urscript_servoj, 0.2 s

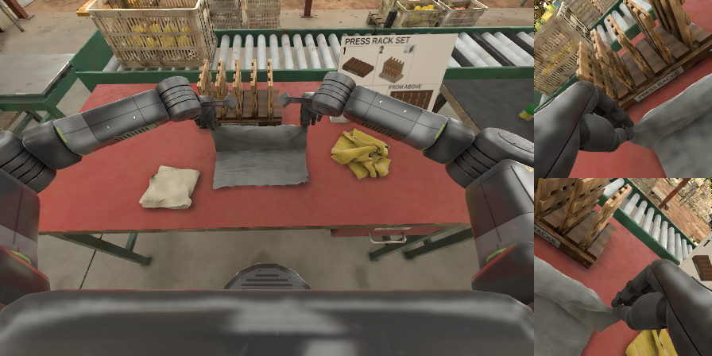R joints 70 35 -76 98 38 -73 63, 563 -120 952, 7 1 -100, 100 4 7, 0, tips 15 42 125, 22 51 126, 4 48 126, -13 47 122, -28 49 110. L joints 72 43 -79 103 39 -72 67, 548 172 953, 7 0 -100, -100 -4 -7, 0, tips 16 -41 125, 21 -53 126, 5 -48 126, -13 -47 122, -28 -49 109. Torso joints 338. Base. Head 0 57. Camera 68 0 1415, 53 0 -85, 0 -100 0
servoj([1.2251, 0.6056, -1.3294, 1.7063, 0.6589, -1.2712, 1.0949]) # right
rq_move(255) # right
set_thumb([0.015, 0.042, 0.125]) # right
set_index([0.022, 0.051, 0.126]) # right
set_middle([0.004, 0.048, 0.126]) # right
set_ring([-0.013, 0.047, 0.122]) # right
set_little([-0.028, 0.049, 0.110]) # right
servoj([1.2533, 0.7488, -1.3825, 1.8050, 0.6728, -1.2612, 1.1725]) # left
rq_move(255) # left
set_thumb([0.016, -0.041, 0.125]) # left
set_index([0.021, -0.053, 0.126]) # left
set_middle([0.005, -0.048, 0.126]) # left
set_ring([-0.013, -0.047, 0.122]) # left
set_little([-0.028, -0.049, 0.109]) # left
set_torso([0.338])
set_base([0.000, 0.000, 0.0000])
set_head([0.0012, 1.0015])

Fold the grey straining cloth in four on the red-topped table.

servoj([1.1747, 0.6402, -1.3427, 1.7927, 0.5792, -1.2743, 1.1594]) # right
set_thumb([0.022, 0.086, 0.097]) # right
set_index([0.018, 0.023, 0.111]) # right
set_middle([0.005, 0.034, 0.118]) # right
set_ring([-0.013, 0.048, 0.122]) # right
servoj([1.2042, 0.7811, -1.3953, 1.8857, 0.5923, -1.2618, 1.2339]) # left
set_thumb([0.022, -0.086, 0.096]) # left
set_index([0.019, -0.026, 0.112]) # left
set_middle([0.005, -0.034, 0.117]) # left
set_head([0.0038, 1.0008])
